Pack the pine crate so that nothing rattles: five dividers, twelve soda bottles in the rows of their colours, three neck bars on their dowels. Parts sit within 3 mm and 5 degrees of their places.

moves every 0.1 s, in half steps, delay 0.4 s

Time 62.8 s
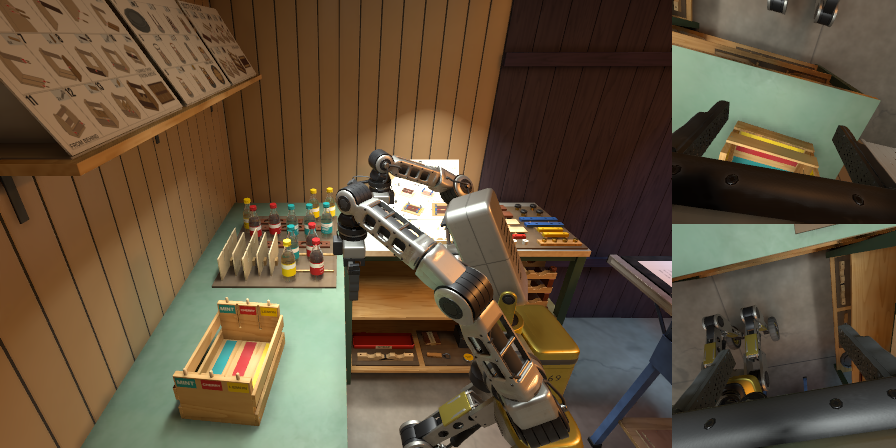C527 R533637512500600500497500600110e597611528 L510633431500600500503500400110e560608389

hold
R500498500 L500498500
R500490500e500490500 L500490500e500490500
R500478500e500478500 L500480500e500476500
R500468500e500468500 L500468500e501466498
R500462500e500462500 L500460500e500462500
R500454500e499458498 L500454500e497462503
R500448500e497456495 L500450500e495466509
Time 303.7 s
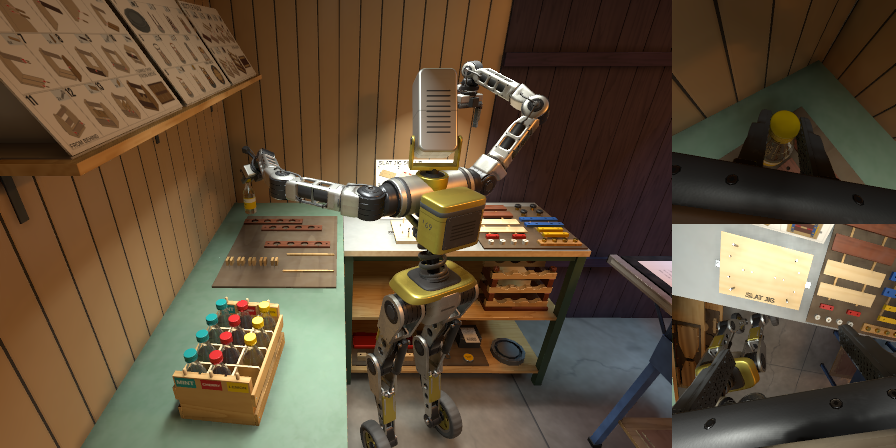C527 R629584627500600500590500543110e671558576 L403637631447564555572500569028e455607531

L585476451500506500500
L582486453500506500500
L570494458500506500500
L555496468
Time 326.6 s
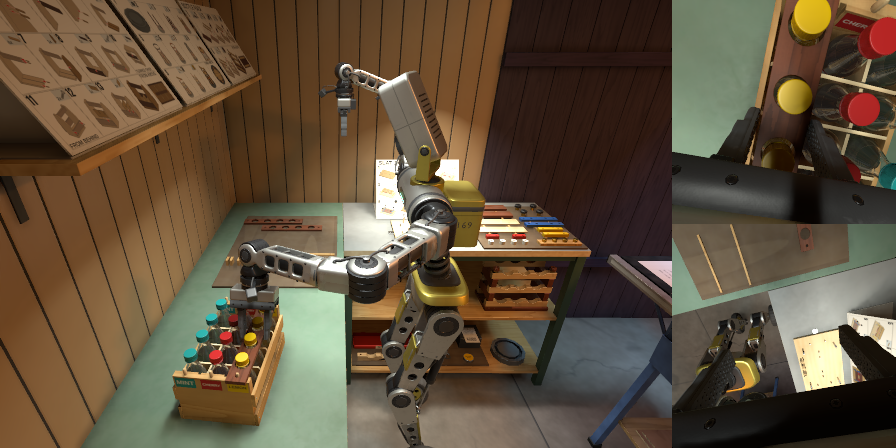C527 R507584611500600500502500600110e572558625 L449670425497595470400500510051e517615411

L452454515484514504500
L429484523478520504500
L420500527478522504500
L424502524477522506500
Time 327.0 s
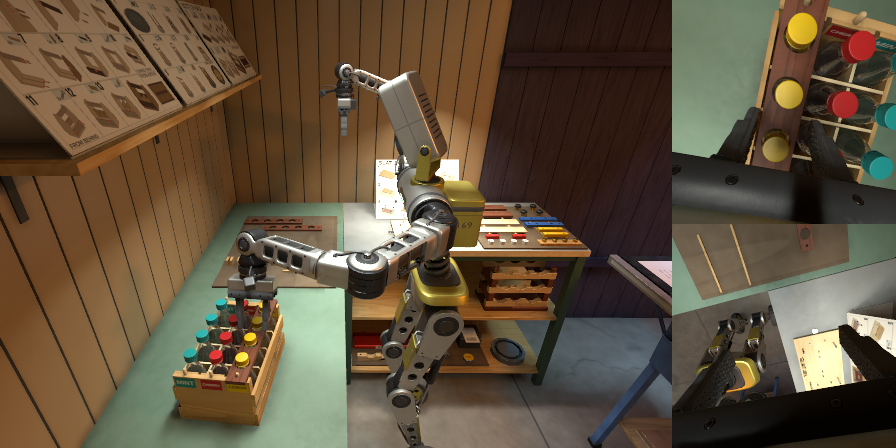C527 R508584611500600500502500600110e572558625 L448659425496595469401500511051e515610413

L443504519482518505500
L461504514489512503500
L479502507493506502500
L493500502
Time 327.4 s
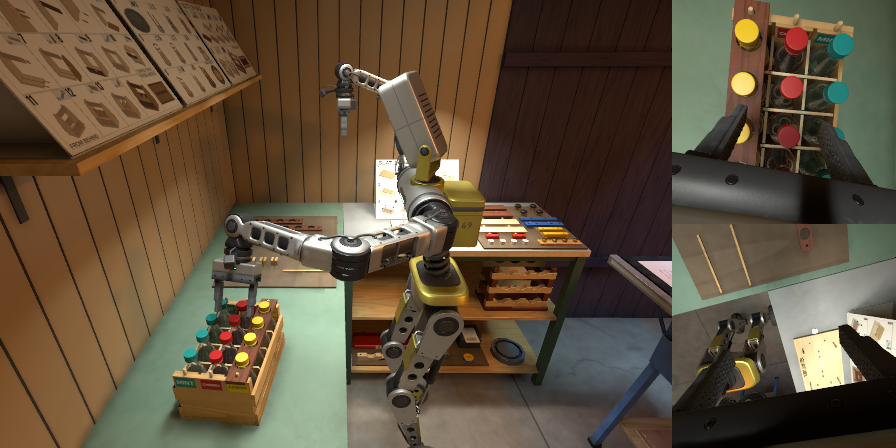C527 R507584611500600500502500600110e572558625 L433655430488589457403500526075e504609427

L498500499
hold
hold
B500500496
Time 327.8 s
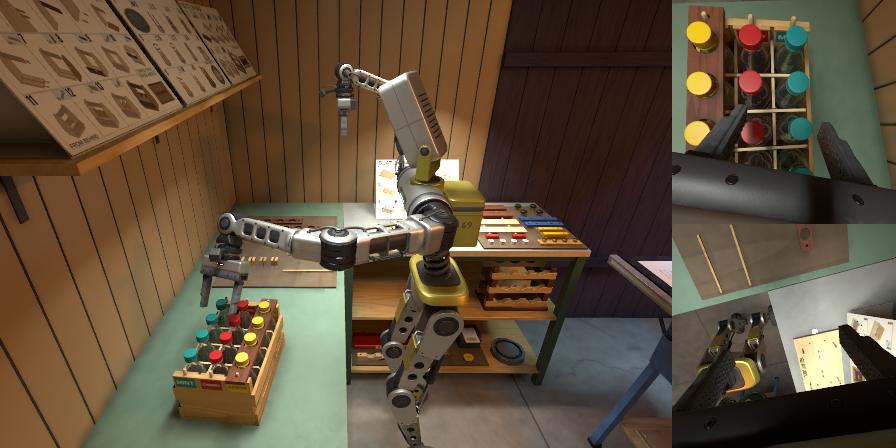C527 R507584611500600500502500600110e572558625 L425655433483585450406501533075e501609432

B500500488
B500500480
L499500502 B500500472
L499500502 B500500464
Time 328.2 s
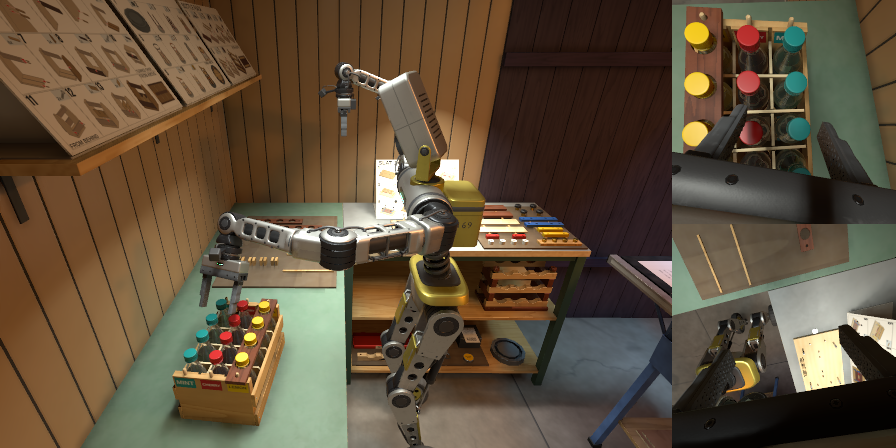C527 R508584611500600500502500600110e572558625 L425655433483585451406500533075e501609432

R502500501 L499500502500502500500 B500500457
B500500451
R501500502 L499500502 B500500445
B500500439
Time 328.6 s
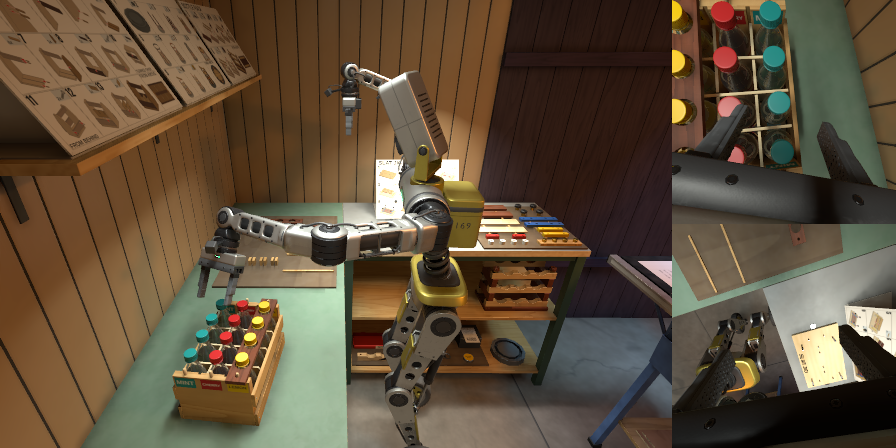C527 R516584617500600500510500599110e581558625 L418655447479585452409500541075e494609439

B500500433
B500500429
B500500426
B500500423
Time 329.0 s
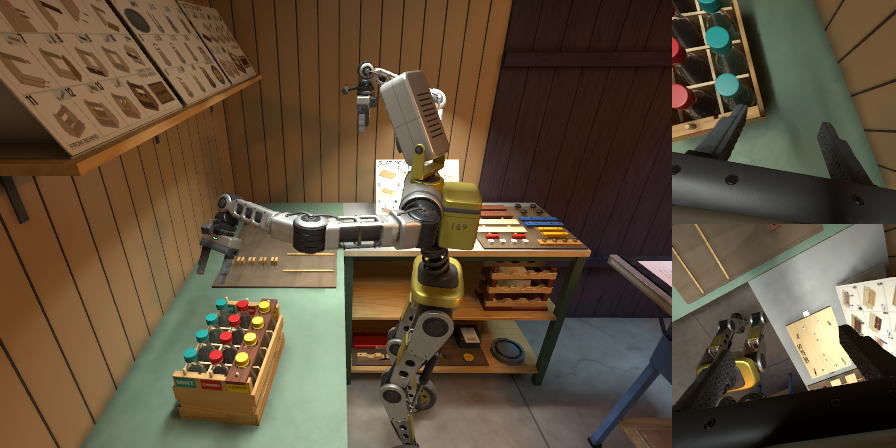C527 R536584628500600500530500596110e599559624 L407655480469585458419500559075e481609455

L501498502 B500500421
R502500499 L501498502 B500500419
B500500419
B500500420
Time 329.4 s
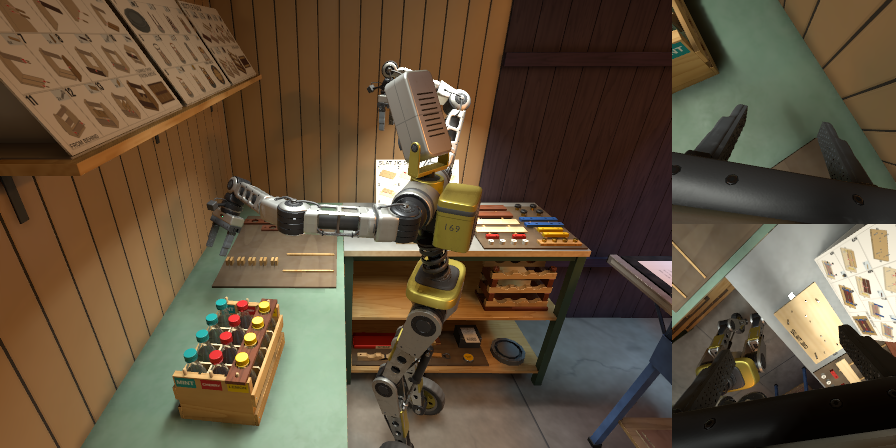C527 R558584635500600500548500588110e622559617 L402655516462585465433500574075e469609480

B500500421
B500500423
B500500426
B500500430
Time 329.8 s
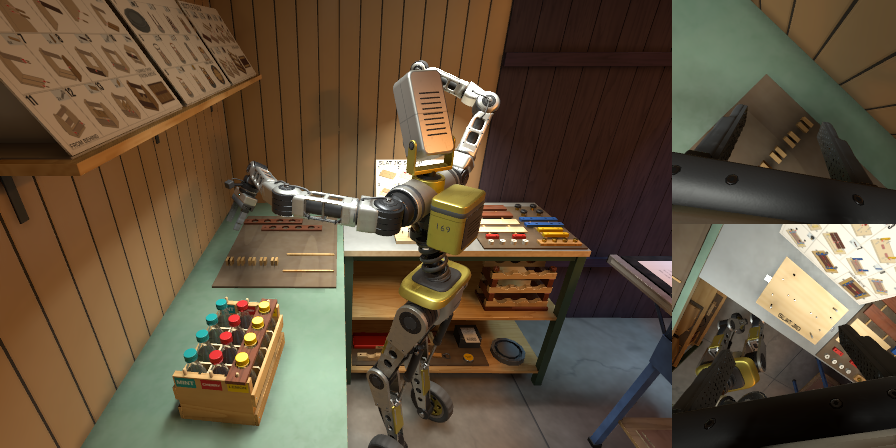C527 R588584637500600500569500573110e645559604 L407655561454585475453500588075e462609509

B500500435
L498500499 B500500440
R498500501 B500500445
L499500498 B500500451
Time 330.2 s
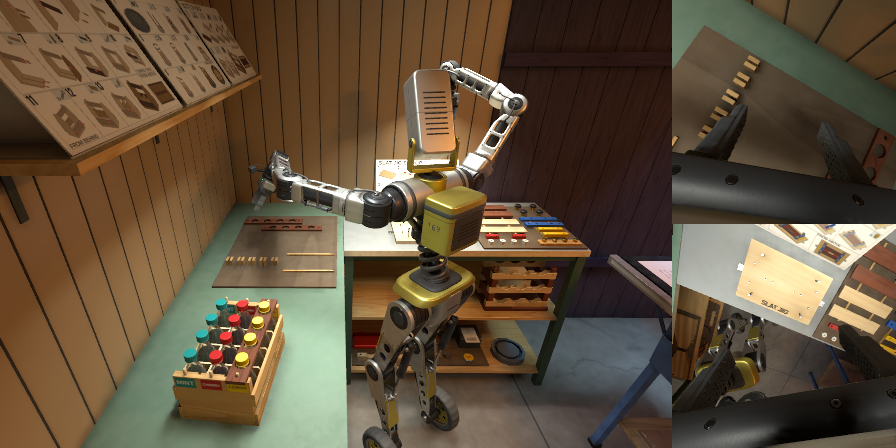C527 R615584632500600500584500555110e662559587 L421655600449585486475500597075e463609537

B500500459
B500500466
B500500474
B500500481
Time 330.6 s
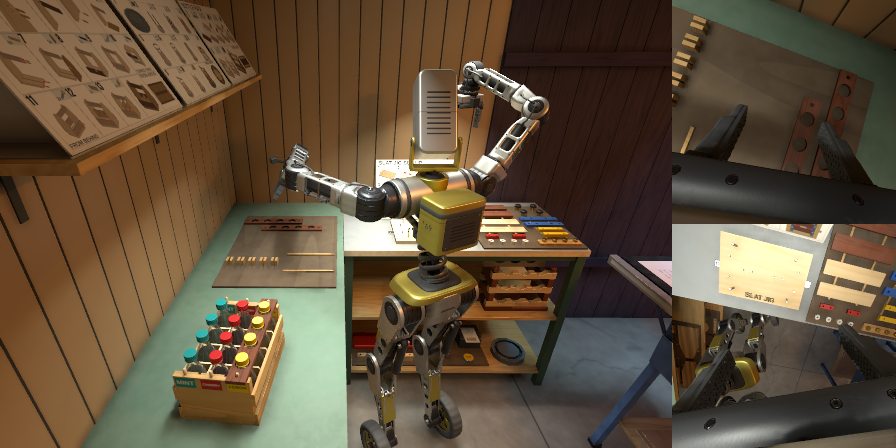C527 R633584625500600500592500540110e673559572 L437655627448585495492500600075e467609557

L498502499 B500500489
R498500501 L497502497
hold
hold
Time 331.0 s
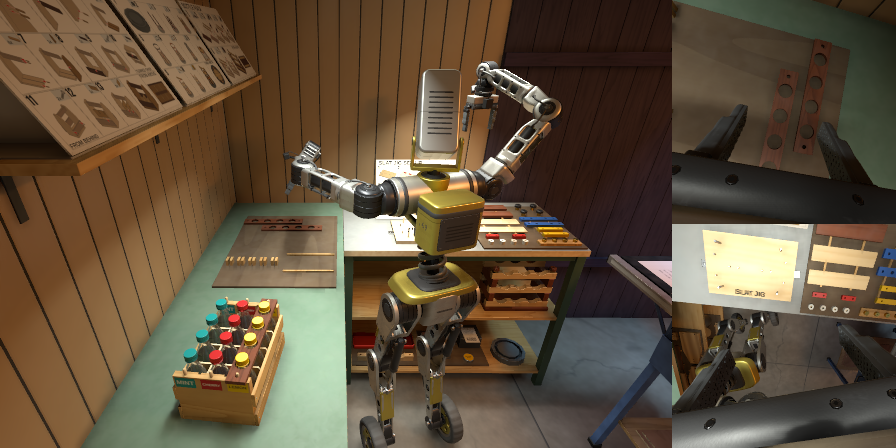C527 R642584620500600500595500532110e677559564 L446655639448585500500500600075e471609566

hold
hold
L500522500
L500546500
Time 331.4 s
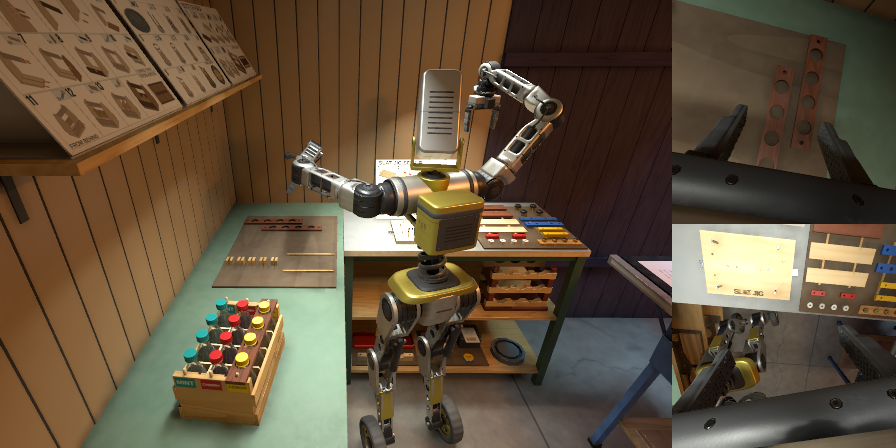C527 R642584620500600500595500531110e677558564 L447655639448585500501500600075e471609567

L498566499
L499580502
L499588502
L500588500500498500500
L500582500
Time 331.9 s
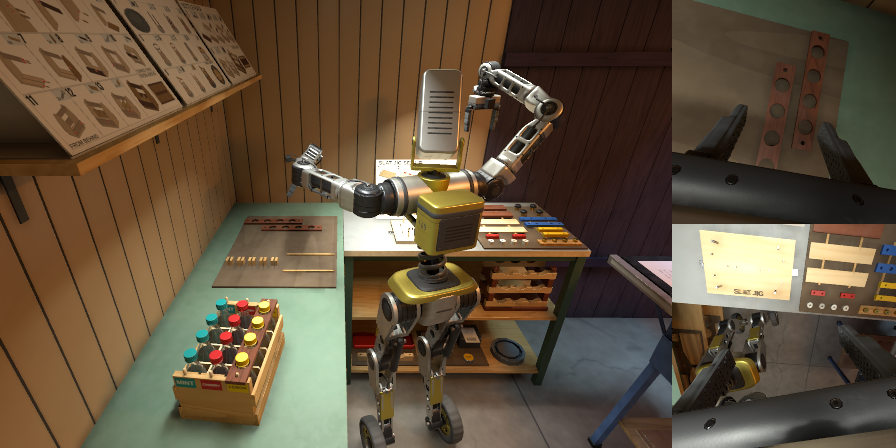C527 R642584620500600500595500531110e677558564 L447662639448585500501500600075e471614567

L500574500
L500558500
L502542501
L500520500
